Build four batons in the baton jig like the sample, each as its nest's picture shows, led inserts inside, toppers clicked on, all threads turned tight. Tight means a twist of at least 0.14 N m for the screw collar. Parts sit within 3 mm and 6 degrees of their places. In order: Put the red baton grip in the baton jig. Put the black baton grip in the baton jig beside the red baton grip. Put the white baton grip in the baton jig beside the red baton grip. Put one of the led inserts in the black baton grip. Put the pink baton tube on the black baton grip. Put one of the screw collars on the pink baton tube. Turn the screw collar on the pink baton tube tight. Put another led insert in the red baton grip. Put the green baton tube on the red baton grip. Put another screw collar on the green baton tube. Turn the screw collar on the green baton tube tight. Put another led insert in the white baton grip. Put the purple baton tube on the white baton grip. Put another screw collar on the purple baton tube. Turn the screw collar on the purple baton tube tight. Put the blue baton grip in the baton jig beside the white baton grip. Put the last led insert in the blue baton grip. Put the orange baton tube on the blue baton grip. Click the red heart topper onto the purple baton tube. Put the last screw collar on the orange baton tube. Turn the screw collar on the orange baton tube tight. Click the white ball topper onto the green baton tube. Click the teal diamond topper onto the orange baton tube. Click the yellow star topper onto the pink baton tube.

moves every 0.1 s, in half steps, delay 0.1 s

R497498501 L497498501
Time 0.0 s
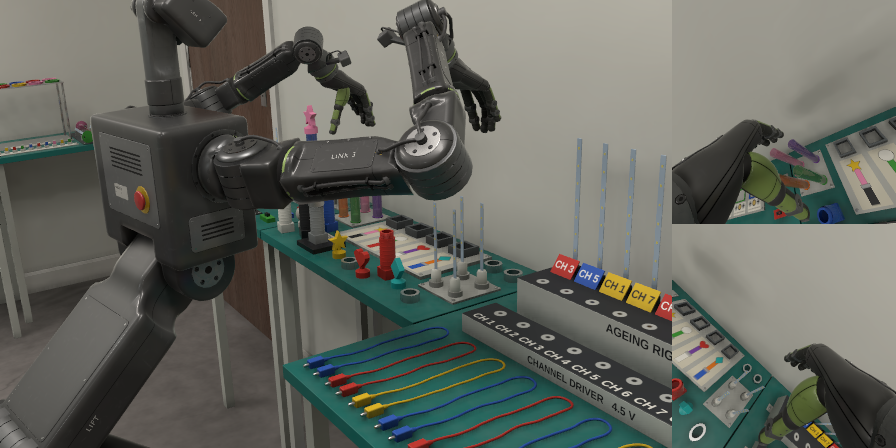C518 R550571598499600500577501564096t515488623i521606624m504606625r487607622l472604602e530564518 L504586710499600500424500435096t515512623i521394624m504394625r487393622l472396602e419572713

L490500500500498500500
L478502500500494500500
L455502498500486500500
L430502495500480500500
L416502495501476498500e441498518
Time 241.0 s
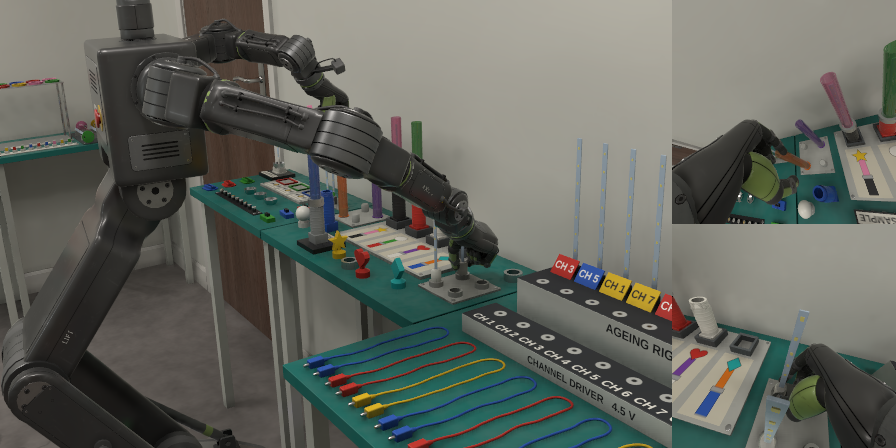C518 R554640613480588543591501541006t515532624i516562625m506544572r490540564l479539558e499559533 L494590709500600501439500421021t515478624i515428625m507456574r490460566l479461560e425537744

R497498501m500500497r500500497
Rm500500497r500500497l500500498
hold
Rm500500497r500501497l500501498
hold
Rm500500497r500501498
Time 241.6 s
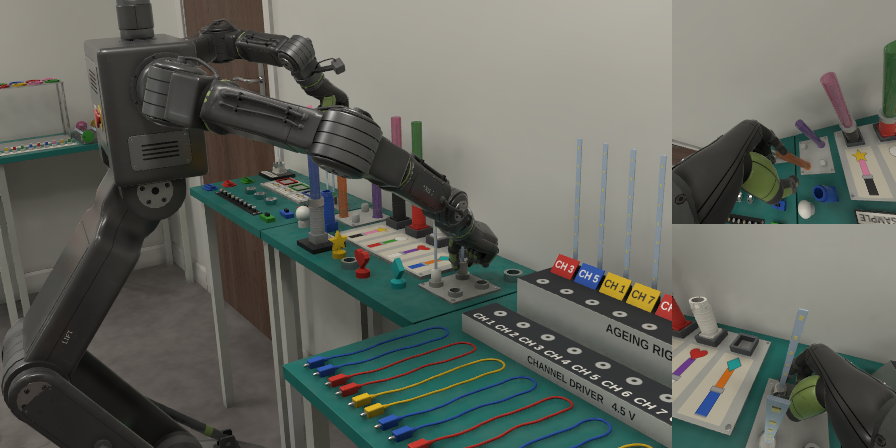C518 R554641613480588543591501541005t515533624i516562625m507544566r490540559l479540553e499559533 L494590709500600501439500421021t515478624i515428625m507456574r490460566l479461560e425537744

R497488501
R497476501m500501498r499501499l500501499
R497458508e506472499
R495442521e511462505
R493434551r500501499l500501499
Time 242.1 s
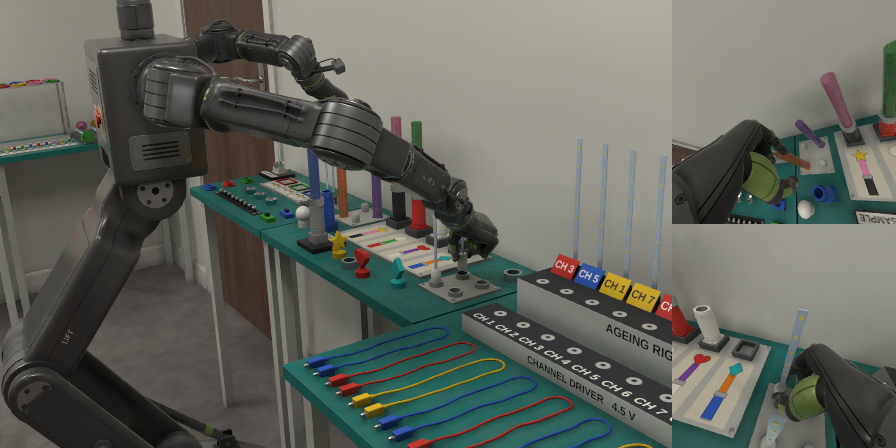C518 R554634614480588543591501541006t515533624i516562625m507545563r490541557l479541551e499556532 L494590709500600501439501421021t515478624i515428625m507456574r490460566l479461560e425537744

R489436582
R488440601
R488446609
R487452610e527486573
R487458610e527486584
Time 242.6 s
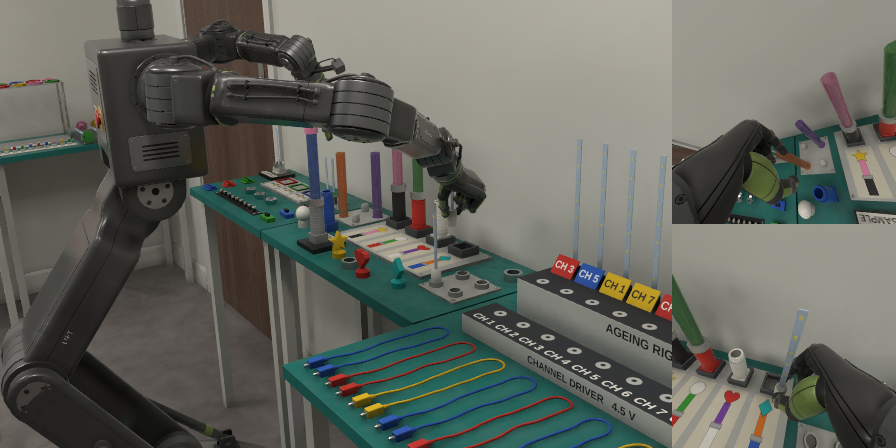C518 R552620635480588543591501541006t515533624i516562625m507545563r490542556l478542551e505549542 L494590709500600501439500421021t515478624i515428625m507456574r490460566l479461560e425537744

R488466601500500500500
R491476591
R492492565
R494500540
R495502518
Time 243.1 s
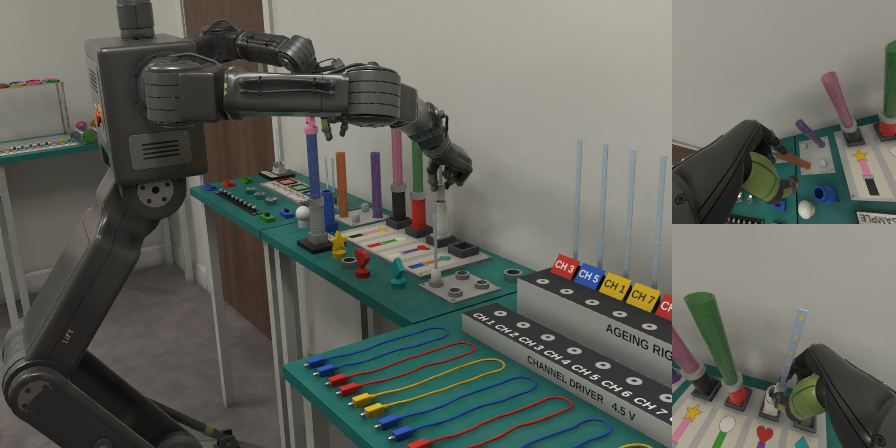C518 R550614662480588542591501541006t515533624i516562625m507545563r490542556l478542551e510547562 L494590709500600501439500421021t515478624i515428625m507456574r490460566l479461560e425537744

R497500505
hold
hold
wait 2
R497498501494500498500
R495498504480500491500
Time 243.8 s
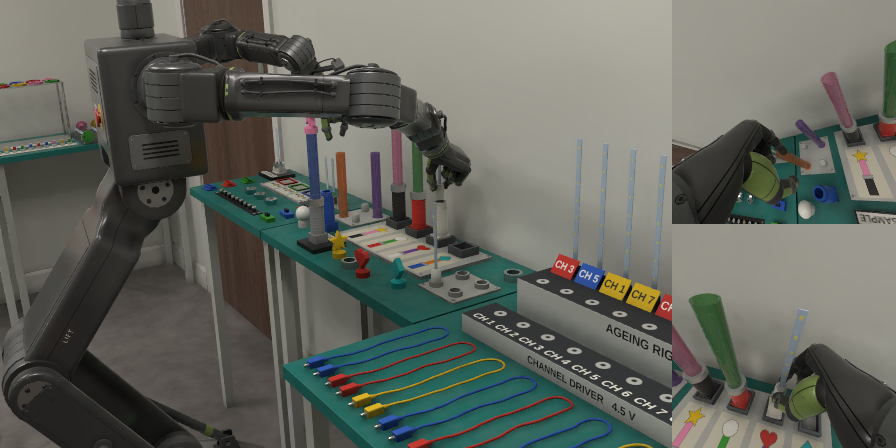C518 R550614663480588542591501541006t515533624i516562625m507545563r490542556l478542551e510548564 L494590709500600501439500421021t515478624i515428625m507456574r490460566l479461560e425537744

R494498508470500484500e504470547
R492500511468500483500
R493502510470500487500
R493498510481500492500
R494500505497500498500
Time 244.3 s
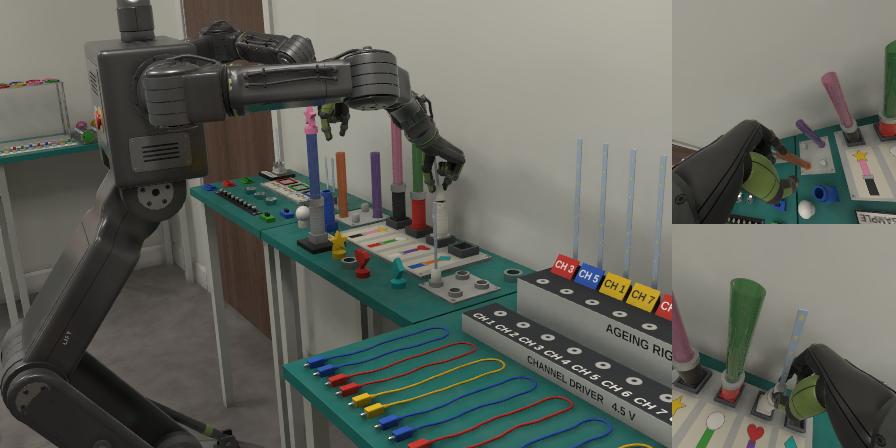C518 R549615665491598518591501541006t515533624i516562625m507545563r490542556l478542551e510542575 L494590709500600501439500421021t515478624i515428625m507456574r490460566l479461560e425538744

R499500497515500506500
R504502488528500512500
R504504483531500514500
R503504485528500512500
R501506488519500508500
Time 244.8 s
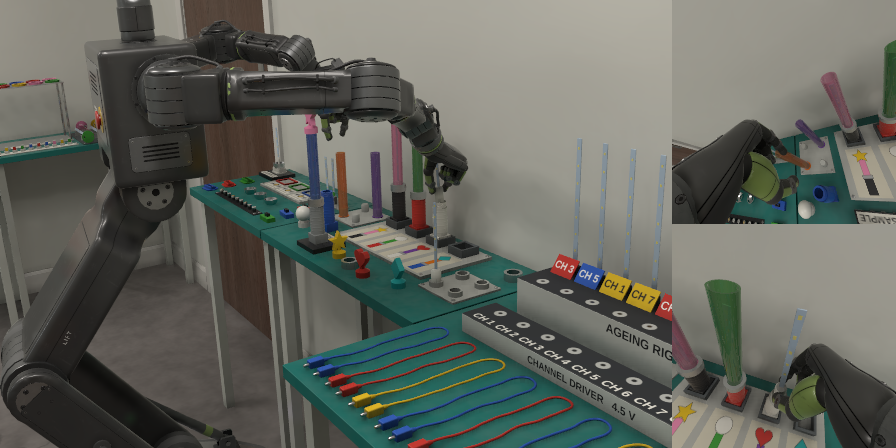C518 R549616664484592535591501541006t515533624i516562625m507545563r490542556l478542551e511546569 L494590709500600501439500421021t515478624i515428625m507456574r490460566l479461560e425538744

R500508493511500505500
R501510496506500502500
R498510499
R498510499
R498508499
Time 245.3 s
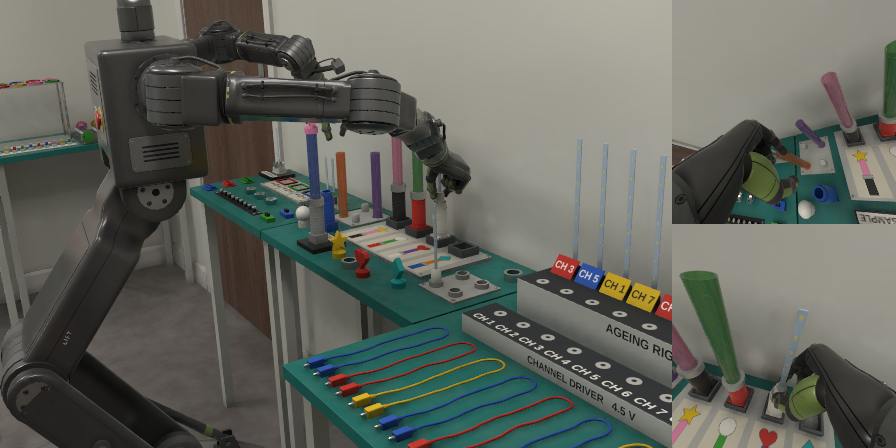C518 R550619664481589542591500541006t515533624i516562625m507545563r490542556l478542551e510551565 L494590709500600501439500421021t515478624i515428625m507456574r490460566l479461560e425538744

R497508498
hold
hold
Rt502512497i502488496r500501500 L510504507500502500500
R497500498t501505499i501494499 L527510517
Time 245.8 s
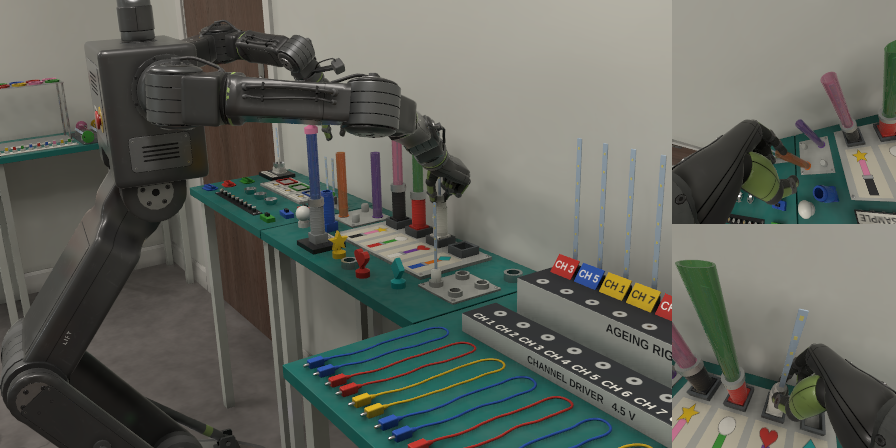C518 R549620663481589542591500541006t515533624i516562625m507545563r490542556l478542551e510552565 L494590709500600501439500421021t515478624i515428625m507456574r490460566l479461560e425538744

Rt500499500i500501500r500499500 L552522531500502500500
R499498497t500498500i500503500r500499500 L568530542500504500500
R504494488t500496500i500504500e501490498 L576534548501504498500
R508486474500502500500t500500499i500499500e500484486 L573532546501504498500
R515480457500518500500t500495500i500504500m500499502r500500502l500499501e497488469 L555522533499504497500
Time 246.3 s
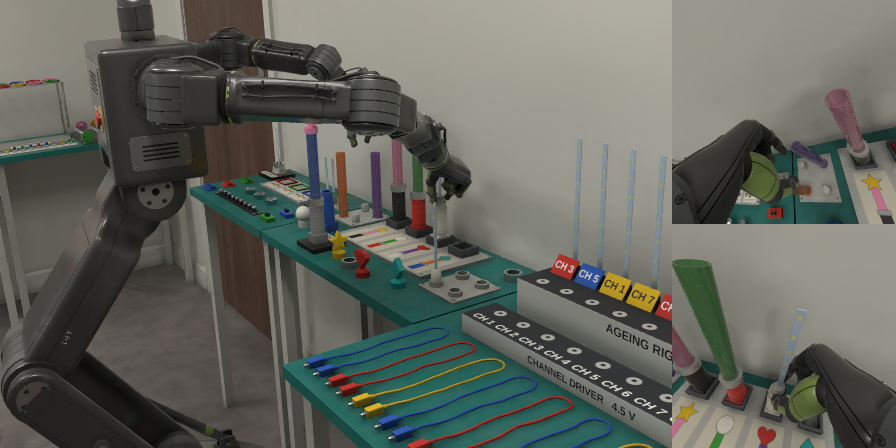C518 R550620662481589542591500541011t515530624i516566625m507545563r490542556l478542550e510551565 L511598720499600501437500423021t515478624i515428625m507456574r490460566l479461560e430542742

R521480442502536501500t500487500i500512500m500499506r500500504l501497503 L533512518
R525492432502552501500m500498507r500499503l500499504 L514504507
R526510431502564501500t500491500m500500506r500499506l500499503
R527522433503570499500m499500505l500499506e493532485
R530526436501570498500r500499504e496528499
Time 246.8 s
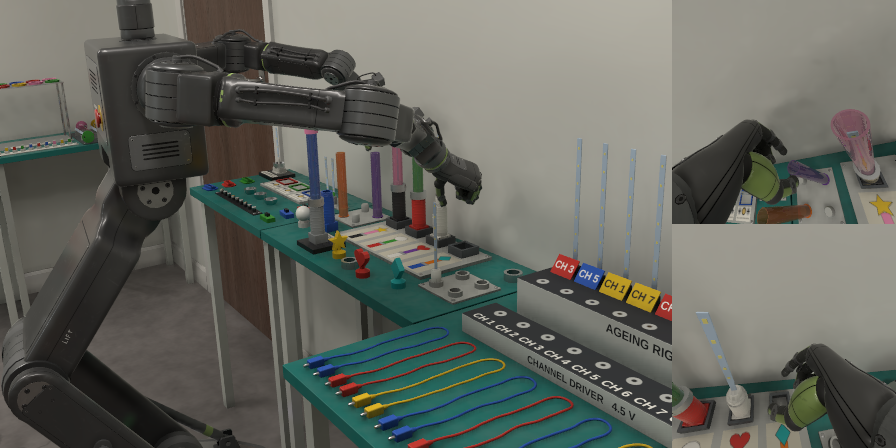C518 R557618647497588547600501505027t515518624i516577625m507543570r490541561l478540554e508553554 L517601724500600500436500423021t515478624i515428625m507456574r490460566l479461560e433543740

R529530440500570500500m500500502r500500502e496532512
R528534442500570500500r500500502e499532526
R527536441501570498500e500530534
R527536443501570498500e499530540
R527536443501570498500e499532548
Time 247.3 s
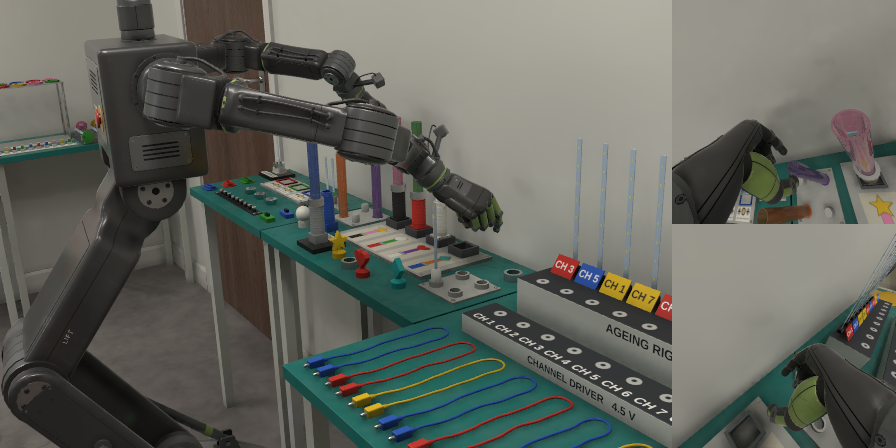C518 R567628629530588538578500438029t515516624i516577625m506543574r490540566l478539559e507561557 L517601724500600500436500423021t515478624i515428625m507456574r490460566l479461560e433544740

R529536445501570498500e497532554
R528536446501568498500e495532563
R528532449501564498500
R520522460500550500500
R511514474498532499500
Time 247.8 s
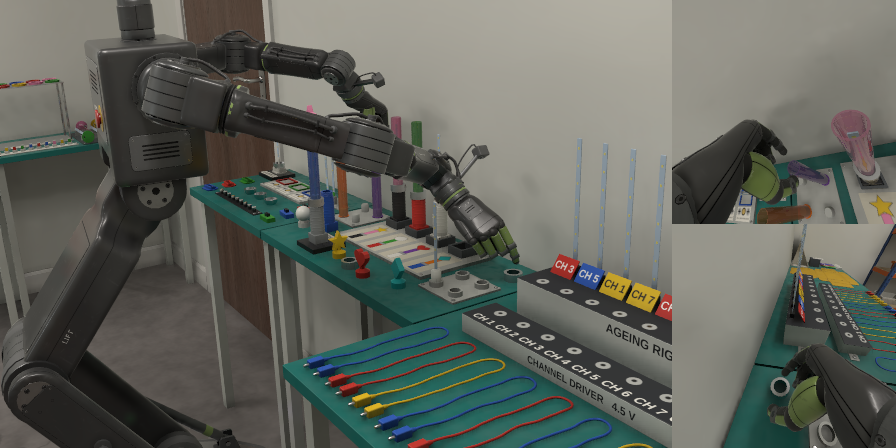C518 R576638613548587514527500404029t515516624i516577625m506543574r490540566l478539559e506569571 L517601724500600500436500423021t515478624i515428625m507456574r490460566l479461560e433543740

R505504486498516499500
hold
hold
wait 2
R500498500
R501496498
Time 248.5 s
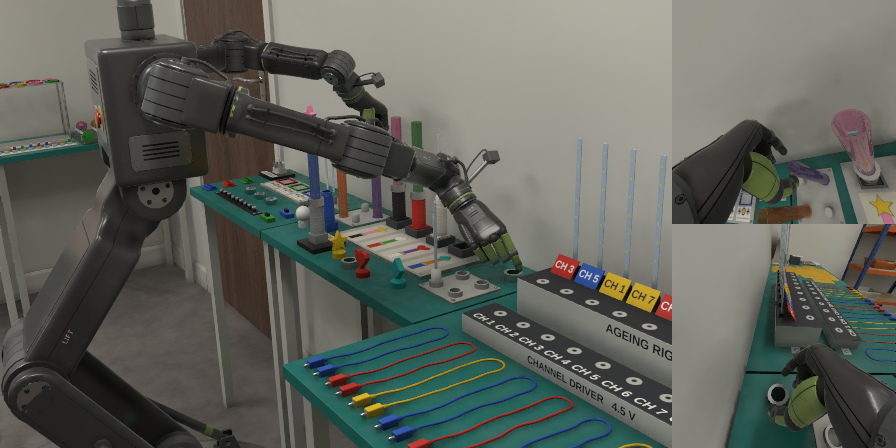C518 R577639611549587508516500401029t515516624i516577625m506543574r490540566l478539559e505571577 L517601724500600500436500423021t515478624i515428625m507456574r490460566l479461560e433544740

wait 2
R498498499
hold
L498506499t500498500i500502500
L497520498502502501500t500494499i500507499m500500499r500500499l500499498
L497532498t500499500i500502500m499500500r500501500l500500499
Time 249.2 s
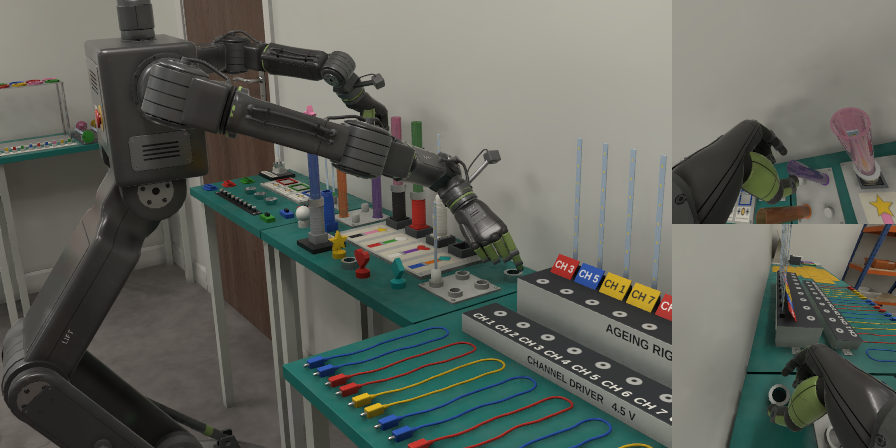C518 R578639611549587508517500401029t515516624i516577625m506543574r490540566l478539559e505571577 L517602724500600501436500424019t515477624i515429625m507456574r490460566l479461560e433544740

L498534499t500494499i501506499m500500499r500500499l500500499
L498526499t500500501i500501500m500500501r500500501l500500501
Lt500495499i500506499m500500499r500500499l500500499
Lt500503501i499497501m500500501r500500501l500500501
Lt500497501i500502501
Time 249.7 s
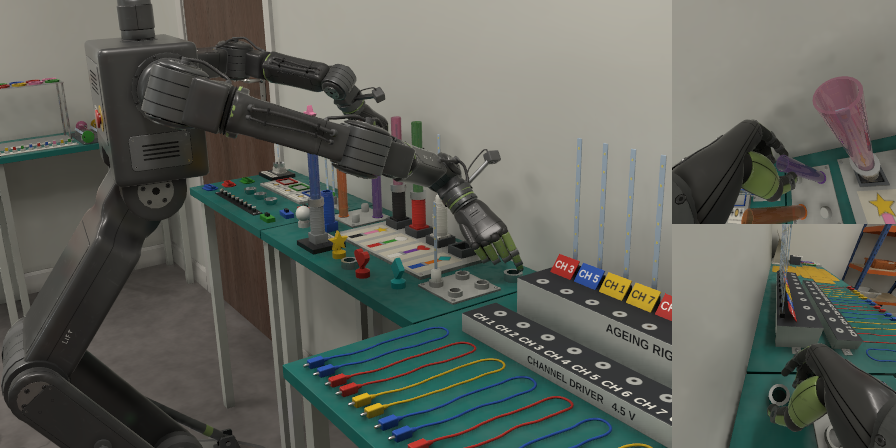C518 R578639611549587508517500401029t515516624i516577625m506543574r490540566l478539559e505571577 L517608724499600501435500424012t515472624i516435625m506457573r490460565l478461559e433547739

L498498499t500497500i500502500l501500500
Lt500490497i501510497m500500497r500500497l501499498
Lt501485496i502515496
Lm500500497r500500497l501500497
L498498499m500500497r500500497l500500498
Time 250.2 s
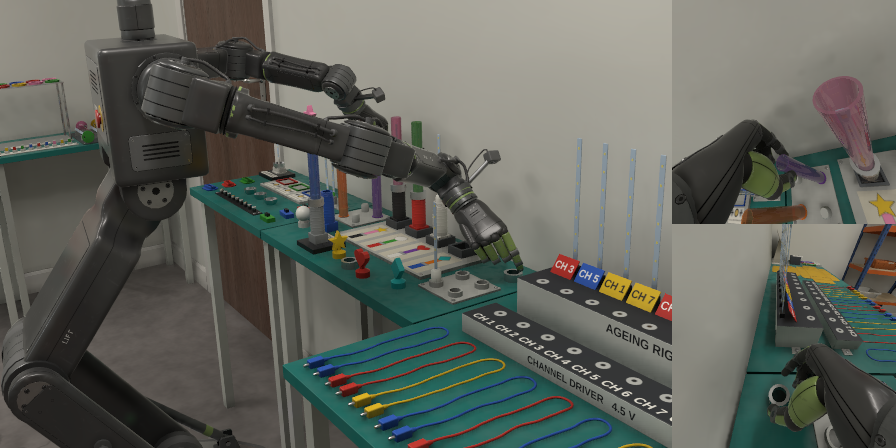C518 R578639611549587508517500401029t515516624i516577625m506543574r490540566l478539559e505571577 L517609724499600501435501424009t515470624i515436625m507456572r490460564l479460558e433547739

Li502513496m500500497r500500497l500500498
Lm500500497r500500497l500500498
Lm500500497r500500497l500499498
hold
Lm500500497r500499498l500499498
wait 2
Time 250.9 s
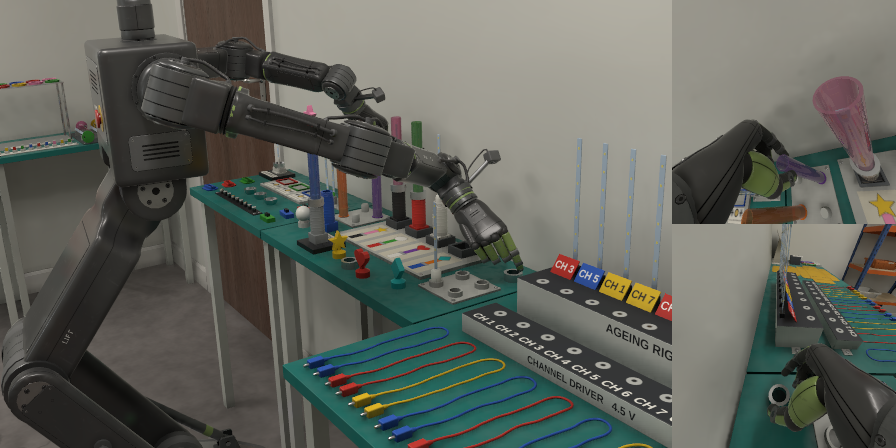C518 R578639611549587508516500401029t515516624i516577625m506543574r490540566l478539559e505571577 L517609724499600501435501424009t515470624i516437625m507456566r490460558l478459553e433547739

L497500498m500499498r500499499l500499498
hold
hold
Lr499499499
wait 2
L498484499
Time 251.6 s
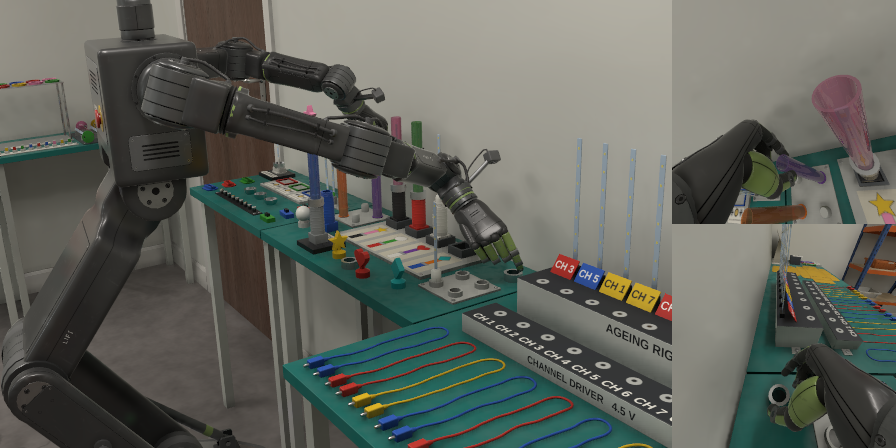C518 R578639611549587508517500401029t515516624i516577625m506543574r490540566l478539559e505571577 L517609724500600501435501424009t515470624i516437625m507455563r490458556l478458551e433548739

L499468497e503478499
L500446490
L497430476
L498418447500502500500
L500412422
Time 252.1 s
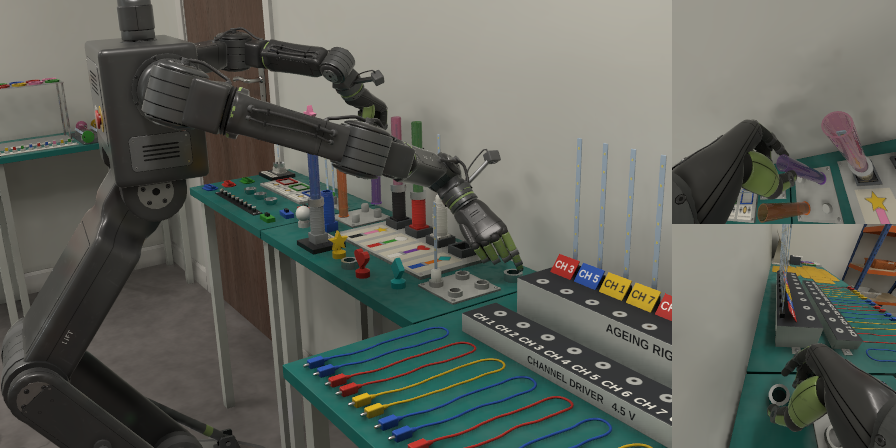C518 R578639611549587508517499401029t515516624i516577625m506543574r490540566l478539559e505572577 L517597720500600501435501424009t515470624i516437625m507455563r490458556l478458551e434542739

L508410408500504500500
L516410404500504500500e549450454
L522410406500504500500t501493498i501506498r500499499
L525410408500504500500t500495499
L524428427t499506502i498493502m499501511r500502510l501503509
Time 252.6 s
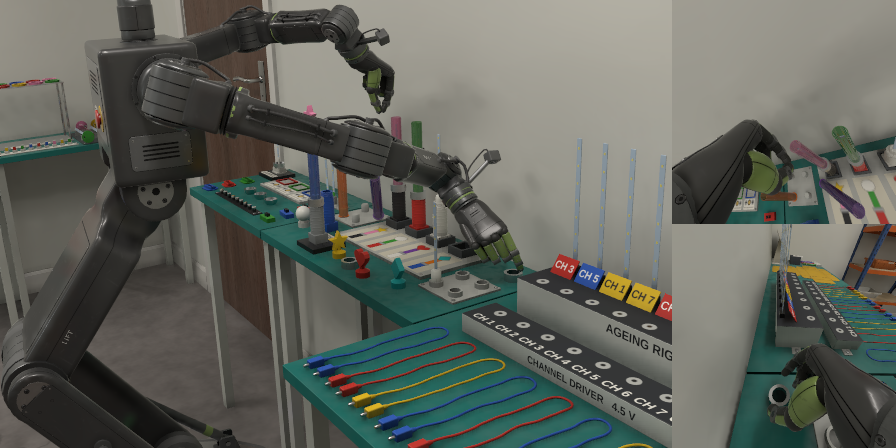C518 R578639611549587508516500401029t515516624i516577625m506543574r490540566l478539559e505571577 L521575698500600501433501426000t516459621i517447622m507455563r490458556l478458551e445530729

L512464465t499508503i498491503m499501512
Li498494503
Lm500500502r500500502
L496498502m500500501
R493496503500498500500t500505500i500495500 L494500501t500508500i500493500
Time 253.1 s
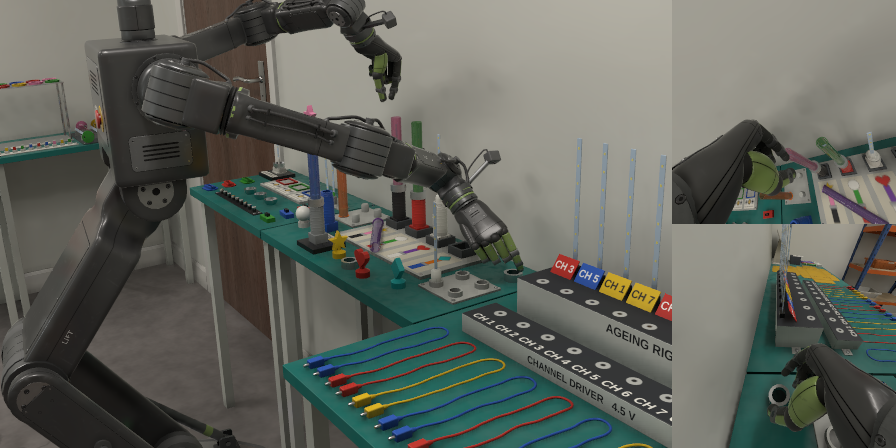C518 R578639611549587508517500401029t515516624i516577625m506543574r490540566l478539559e505572577 L524566689500600501432501427004t515467625i515439626m506457574r490460566l479461560e450526722

R484498509500492500500 L489508509498504499500t500512500i500489500
R471498521500482500500i500495500 L480520525498508496500
R446496543500468500500t500499500i500499500 L463540550495514494500
R426492561500456500500t500504499i500495499r500500499 L450558572492520494500
R413490573501450498500t499499500i499500500r499500500e502494472 L440568587490522493500e396550586
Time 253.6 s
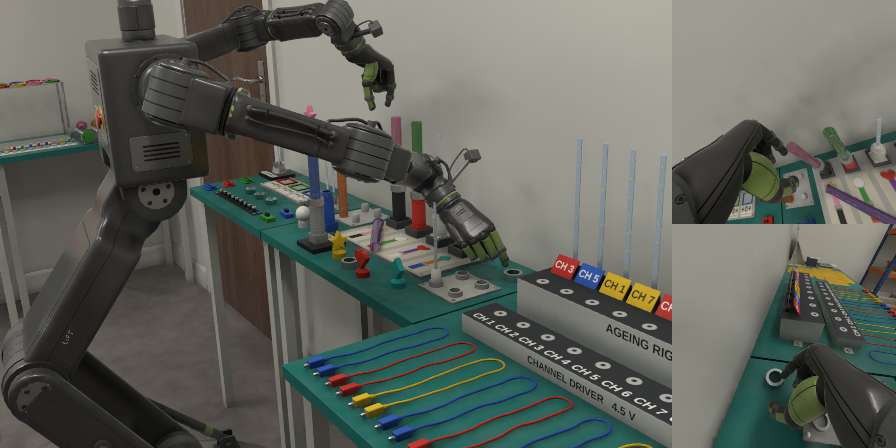C518 R571639616547587515530500405023t515520624i516572625m506543574r490540566l478539559e505572572 L520571694502600499428501431020t515478625i516429626m506457575r490460566l479461560e444530730

R408490577501446498500t500505499i500495499r500500499e503490482 L434572591489524492500e379550579
R406490579501444498500t500499501i500501501r500500501e502494490 L436572589489524492500e373550567
R408490577501444498500t500502500i500498500e501498496 L440572587489524492500e375544547
R408490577503444499500t500500501i500502501e502496501 L444566580489522495500
R408492577502444501500e502496508 L452554569491518496500
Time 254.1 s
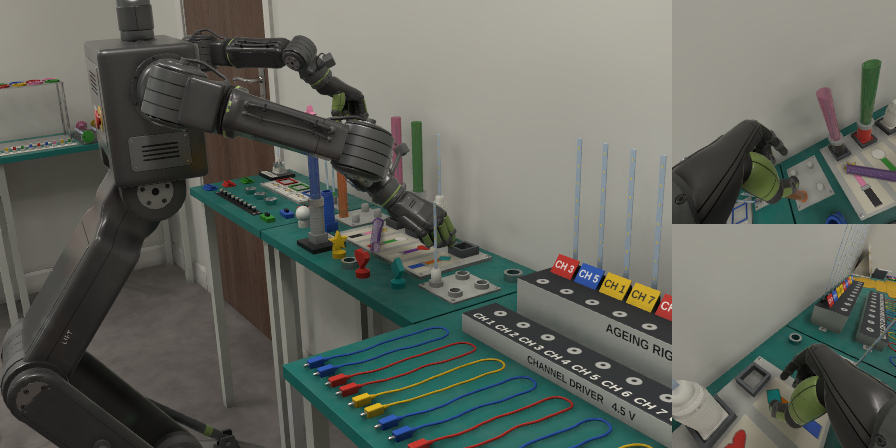C518 R544637640533586538576499435019t515522624i515570625m506543574r490540566l478539559e506570567 L502593720508599487413500451021t515479625i516429626m506457575r490460566l479461560e412543749

R409494575502444501500i500501500e501498516 L467538548493512495500
R413496573503446499500e502496518 L482522526497506498500
R417500567503450499500 L492508509
R430502556502458501500
R450504536502470501500 L499496497
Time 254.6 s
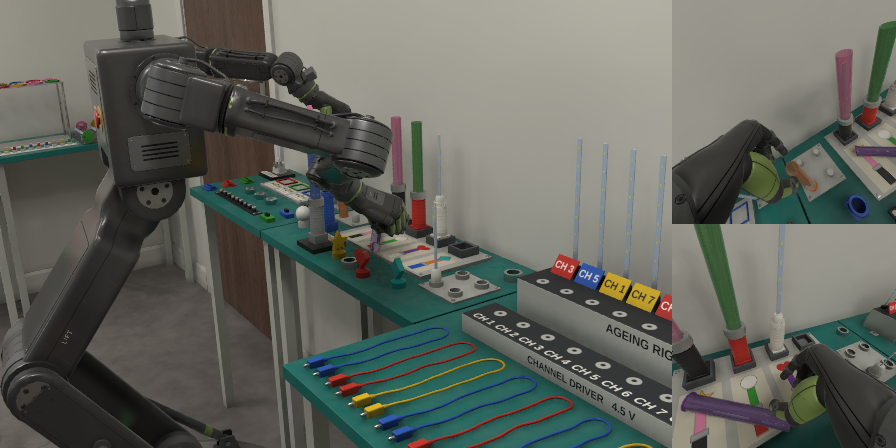C518 R519637661510586551598500479019t515523625i516571626m506543574r490540566l478539559e506570571 L496601729508598482409500458021t515479625i516429626m506457575r490460566l479461560e397546752

R471502521502482501500
R485500507502492501500
hold
hold
hold
hold
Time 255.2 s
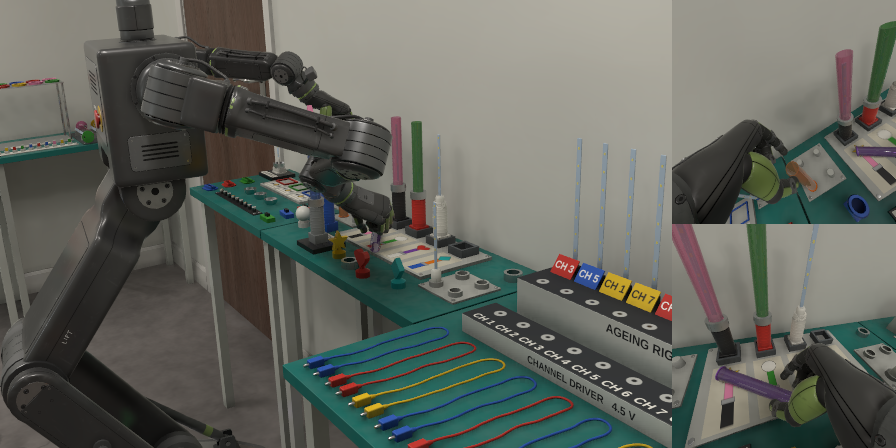C518 R513637665504585552600501491019t515523625i516571626m506543574r490540566l478539559e506571573 L496600729508598482409500458021t515479625i516429626m506457575r490460566l479461560e397546752

hold
R501498496
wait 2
R501506503501500498500t500502500i500498500e500498510
R499512509
R498518513
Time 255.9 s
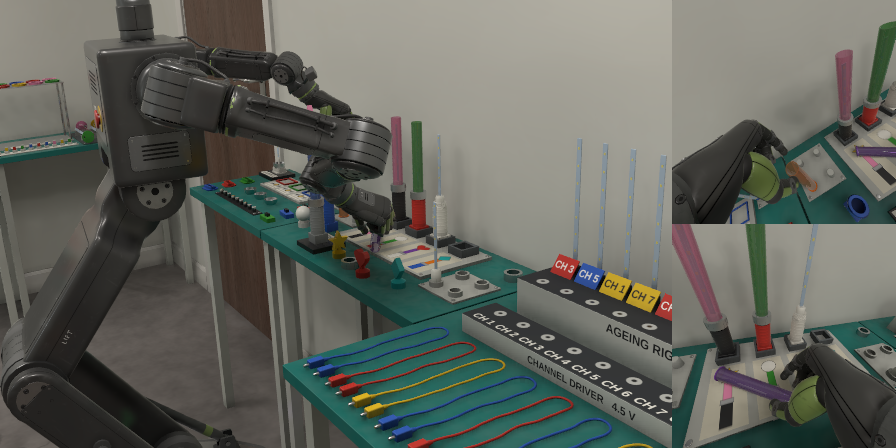C518 R513638665504585552600501491018t515524625i516570626m506543574r490540566l478539559e506571573 L496600729508598482409500458021t515479625i516429626m506457575r490460566l479461560e397546752

R498520513
R500518510501502498500i499500500
R499514509t500505500i500495500
R499508504i500495500
Rt500506500i500494500
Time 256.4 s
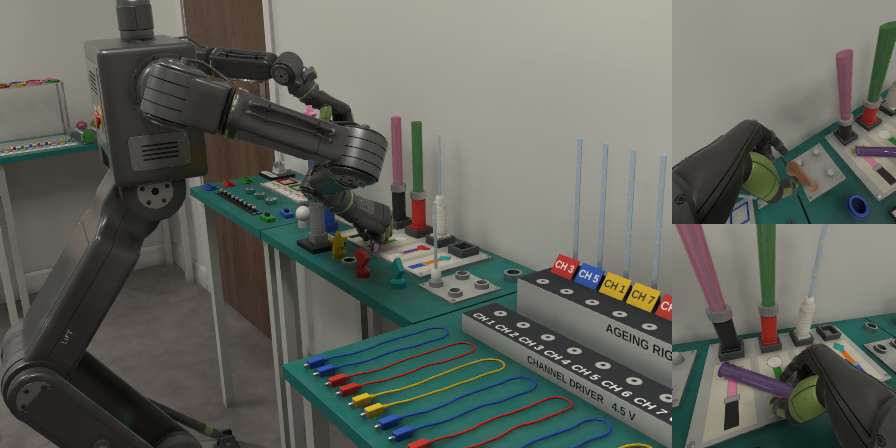C518 R513644669505585553600500490013t515527625i515567626m507543574r490540566l478539559e504574578 L496601729508598482409500458021t515479625i516429626m506457575r490460566l479461560e397546752

Rt500503500i500494500
Rt500507498i501492498r500500499
Rt501515495i502486495m500500497r500500497l501501498
Rt502521492i503481492l501501497
Ri503482493m500500497r500500497
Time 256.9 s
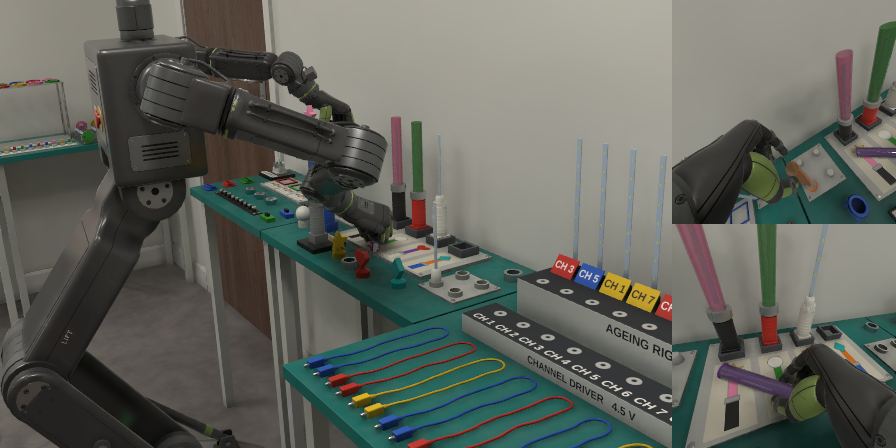C518 R513644669505585553600500490009t515529625i515563626m507543573r490540565l478539559e504575578 L496600729508598482409500458021t515479625i516429626m506457575r490460566l479461560e397546752

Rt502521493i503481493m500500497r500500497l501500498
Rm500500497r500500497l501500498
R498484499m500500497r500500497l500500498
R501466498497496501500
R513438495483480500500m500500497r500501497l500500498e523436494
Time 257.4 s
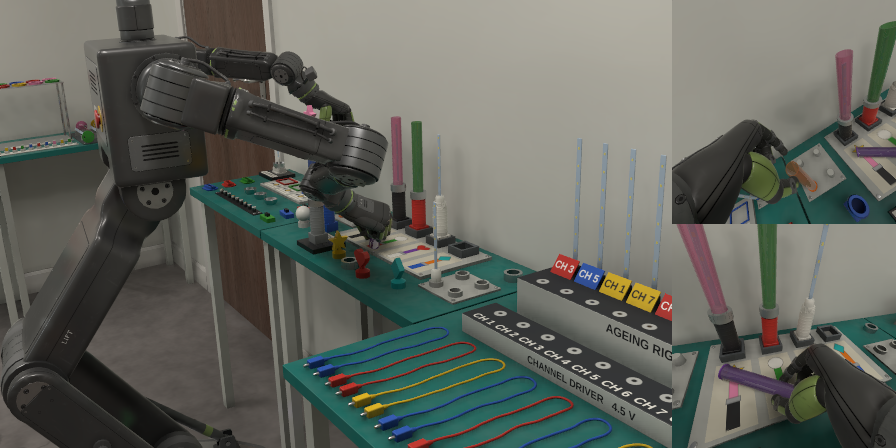C518 R513642669505585552600500491008t515530624i515563625m507544568r490540560l479540554e504574578 L496601729508598482409500458021t515479625i516429626m506457575r490460566l479461560e397546752

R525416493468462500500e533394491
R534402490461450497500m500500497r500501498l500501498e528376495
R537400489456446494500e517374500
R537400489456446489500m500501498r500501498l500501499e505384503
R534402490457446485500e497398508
